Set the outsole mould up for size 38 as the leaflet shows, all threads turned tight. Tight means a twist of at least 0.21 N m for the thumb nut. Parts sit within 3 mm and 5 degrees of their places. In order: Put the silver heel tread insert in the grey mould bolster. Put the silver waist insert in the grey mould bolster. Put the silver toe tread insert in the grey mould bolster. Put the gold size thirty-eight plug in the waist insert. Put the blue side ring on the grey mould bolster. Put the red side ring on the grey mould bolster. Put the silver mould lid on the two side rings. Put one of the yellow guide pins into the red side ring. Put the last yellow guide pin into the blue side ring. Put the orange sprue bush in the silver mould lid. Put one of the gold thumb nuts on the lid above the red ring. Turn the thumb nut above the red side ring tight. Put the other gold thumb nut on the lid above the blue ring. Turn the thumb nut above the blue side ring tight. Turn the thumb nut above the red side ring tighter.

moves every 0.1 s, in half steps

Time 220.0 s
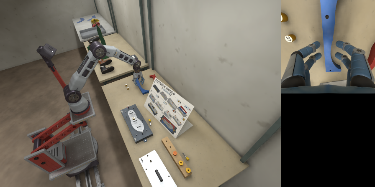C544 R470745545499600500593501536041t518472647i518528647m482528647r482472647e405624508

hold
R500506502498500500500
R500514504
R500526504
R500534500
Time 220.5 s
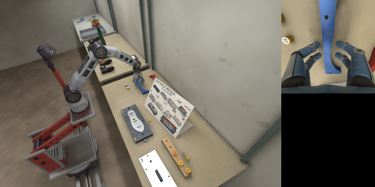C544 R470748546500600499593501536041t518472647i518528647m482528647r482472647e406625509

R498532500
R498520500
R500508500
hold
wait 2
Rt500504500i500496500m500496500r500504500
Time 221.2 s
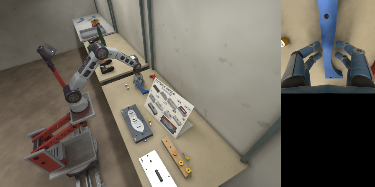C544 R469752546500600499593501536041t518472647i518528647m482528647r482472647e408628510

Rt500506500i500494500m500495500r500506500
Rt500506500m500495500
Rt500506500i500494500m500495500r500506500
Rt500506500i500494500m500495500r500506500
Rt500501500i500494500m500495500r500506500
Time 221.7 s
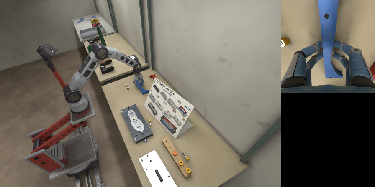C544 R469752546499600499593501536026t518479647i518521647m482521647r482479647e408628510

Rt500500499i500499499m500495500r500500499
Rm500495500r500500499
Rm500495500
Ri500499500m500495500
R500500500m500499500
Rt500514495i500482493m500482492r500520493
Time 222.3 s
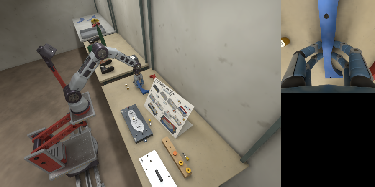C544 R469752546500600499593501536026t518478647i518520647m482515647r482479647e408628510

Rt500526488i500465482m500466479r500536481
Rt500534481i500455470m500456467r500546470
Ri500456471m500457468r500545471
Rt500532483i500456472m500457469
Rr500544472
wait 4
R500496500
hold
hold
R500486500
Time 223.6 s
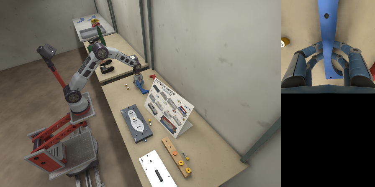C544 R469753546499600499593501536021t518481646i518518646m482513646r482482646e408628510

R500472500
R498444494
R497418480
R491402447
R488404413
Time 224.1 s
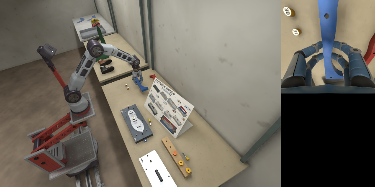C544 R468735538500600499593501536021t518481646i518518646m482513646r482482646e402619505

R481410385500498502500
R478418370
R477442364500498500500
R477468362500498500500
R477488362
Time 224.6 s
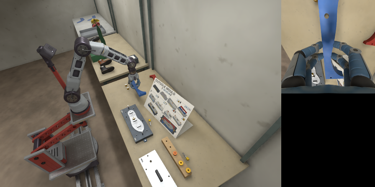C544 R463721504499600500593501537021t518481646i518518646m482513646r482482646e390604485

R477494362500498500500
R475498364
R475498364500498500500
R477496364
R477496362500498500500
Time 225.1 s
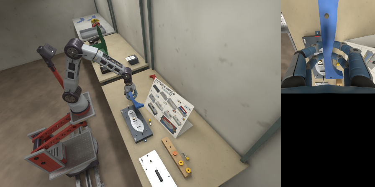C544 R457721469500600501592500539021t518481646i518518646m482513646r482482646e384599470

R477496364
R477498364498498500500
R479498364498498500500
R479498366500498500500
R480500380500498500500
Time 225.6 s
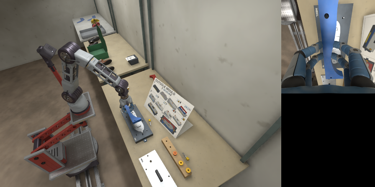C544 R451721434500600501591500541021t518481646i518518646m482513646r482482646e381599456

R483506399
R490524435
R496544468
R501560492
R500564498
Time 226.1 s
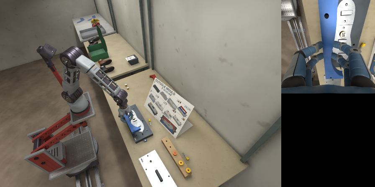C544 R449732422500600501591500541021t518481646i518518646m482513646r482482646e385602448

R500548502
R500524502
R500506500
R500500500
hold
hold
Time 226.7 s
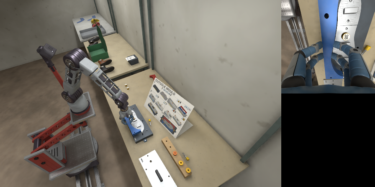C544 R449737422500600500591500541021t518481646i518518646m482513646r482482646e390605446

hold
hold
hold
R500498500
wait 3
R506500504
R512504507
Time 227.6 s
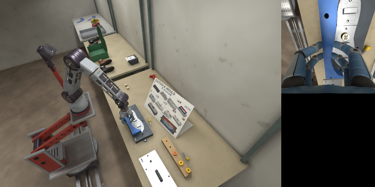C544 R450738422500600500591500541021t518481646i518518646m482513646r482482646e390606446

R510514507
R504520504500498498500
R500524502
R500522500
R500516500
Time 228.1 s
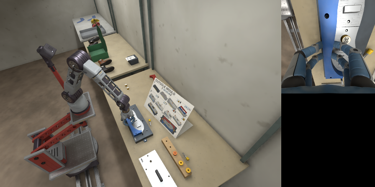C544 R451744423500600500591499542021t518481646i518518646m482513646r482482646e394608445

R500508500
R500502500
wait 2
R500502500t500517493i500475489m500475488r500525490
Rt500501500i500499500m500499500r500501500
Rt500499500i500501500m500501500r500500501
Rr500500499
Rt500500499r500500499
Rt500500499i500500499m500500499
Rt500497500i500503500m500503500r500498500
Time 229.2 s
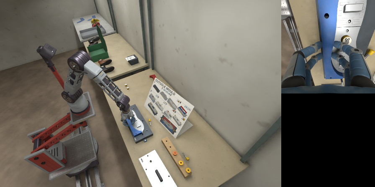C544 R451745423501600500591499542027t518478646i518521646m482516646r482479646e395609445

Rt500497500r500497500
hold
Rm500504500
Rt500500501m500507500
Ri500501501
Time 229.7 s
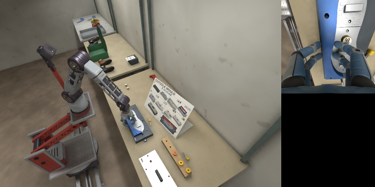C544 R451745423501600500591499542032t518476646i518523646m482521646r482476646e395609445

Rr500499501
hold
Ri500501500
R500490500i500502500
R500474500
R500462500i500501500
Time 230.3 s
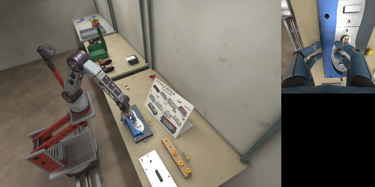C544 R451743423501600501591499542033t518476647i518525647m482525646r482475647e394608446

R500458500
R500466500t500499500
hold
hold
hold
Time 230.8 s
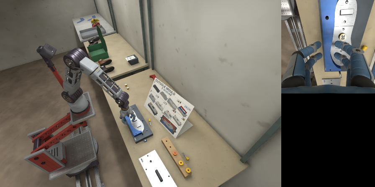C544 R451737423501600500591499542034t518475647i518525647m482525646r482475647e390605447

R500500500
B500498500
B500490500
B500476500
B500463500
B500461500
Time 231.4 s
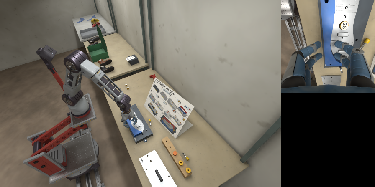C544 R455737413501600500591499542034t518475647i518525647m482525646r482475647e393605440

B500472500
hold
hold
hold
hold
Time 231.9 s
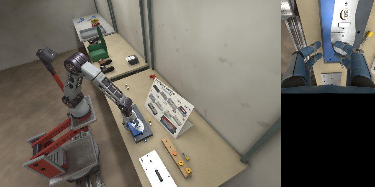C544 R457737409501600501591499542034t518475647i518525647m482525646r482475647e396605433

hold
hold
R499500512500494500500t500497500i500503500m500503500r500497500
R500500530500486500500t500494500i500506500m500507500r500494500
R501500572500470500500t500493500i500507500m500507500r500493500
R503500610500452500500
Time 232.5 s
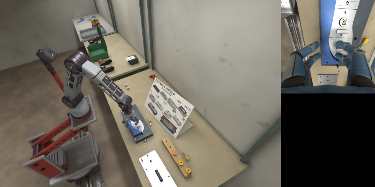C544 R457737416501600501586499551045t518469647i518530647m482530646r482470647e396604437

R505500639500436500500t500498500
R507500647500428500500
R510500647500426500500
R515498641500428500500
R519500636502428502500
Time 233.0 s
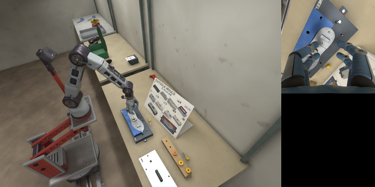C544 R459737453500600500540500592049t518468647i518533647m482532646r482468647e397603454

R524500632502426502500
R530500626500426500500
R536500623500426500500
R542500619502428500500
R547502615502428502500
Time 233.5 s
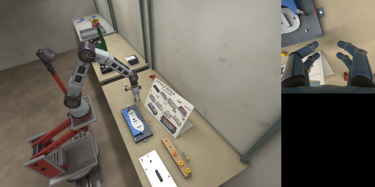C544 R467736486499600500475500597049t518468647i518533647m482532646r482467647e402608470

R553500614500428500500
R559502612500426500500
R567500609502426500500
R573502607502428500500
R581500605500428500500
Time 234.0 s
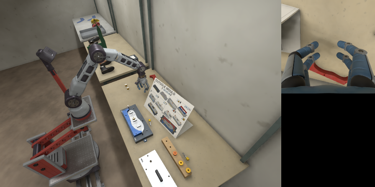C544 R483736515499600500420499561049t518468647i518533647m482532646r482467647e412620485

R585500606500428500500
R588502600500432500500
R588500594500436500500
R579506579500446498500
R564512562502460498500
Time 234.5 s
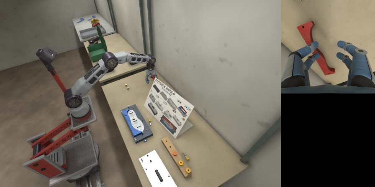C544 R505737540498600498400499506049t518468647i518533647m482532646r482467647e426645499

R553516552502468498500
R551520547500470500500
R542528539500476500500
R530538526500482498500
R517526513
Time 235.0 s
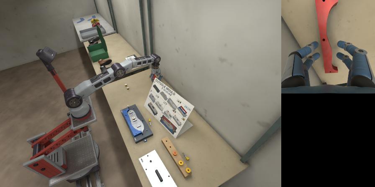C544 R516743551499600498402499481049t518468647i518533647m482532646r482467647e434675506

hold
R502500502502500500500
hold
hold
hold
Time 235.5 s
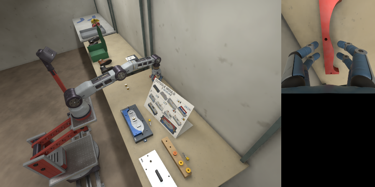C544 R516745552499600499402499480049t518468647i518533647m482532646r482467647e434680506

hold
R500504496502500498500
R499512492504500498500
R496522494
R498534498
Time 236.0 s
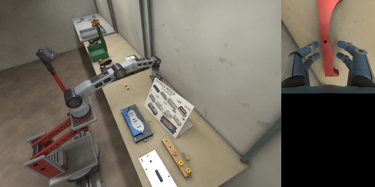C544 R516749551500600501402500480049t518468647i518533647m482532646r482467647e434674505

R500528502
R502518500
R500508500
hold
hold
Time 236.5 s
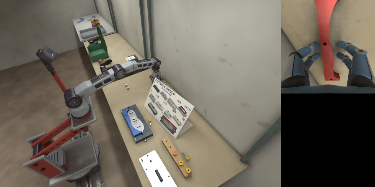C544 R516752551500600501402500480049t518468647i518533647m482532646r482467647e434676505

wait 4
R500502502
hold
hold
hold
Rt500502500i500498500m500499500r500502500
Rt500505500i500495500m500495500r500506500
Rt500505500
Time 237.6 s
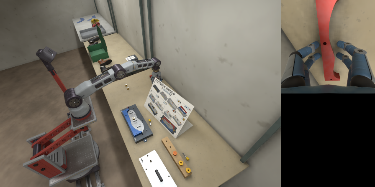C544 R516752551500600501402500480043t518471647i518530647m482530646r482471647e434676505

Rt500505500i500495500m500495500r500506500
Rt500505500i500495500m500496500r500506500
Rt500505500i500495500m500496500r500506500
Rt500501500i500495500m500496500r500501499
Rt500499500i500495500m500496500r500500499
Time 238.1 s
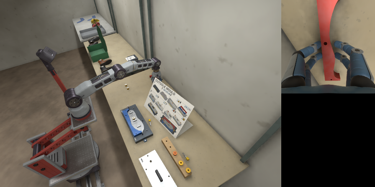C544 R516752551500600501402500480032t518475647i518523647m482525647r482476647e434676505

Ri500495500m500501500
Ri500495500m500501500
Ri500495500
Ri500495500
Ri500495500
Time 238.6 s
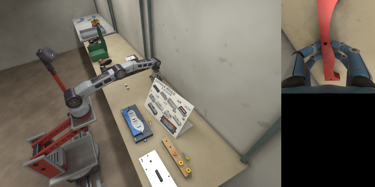C544 R516752551500600501402500480026t518474647i518516647m482526647r482475646e434676505

Ri500495500
Rt500506498i500492497m500492498r500508498
Rt500519493i500475487m500474490r500526490
Rt500526489i500467480m500465484r500535484
Ri500467480r500535483
Rt500527488i500464477m500463481r500538481
Rt500530485i500460472m500459477r500542476
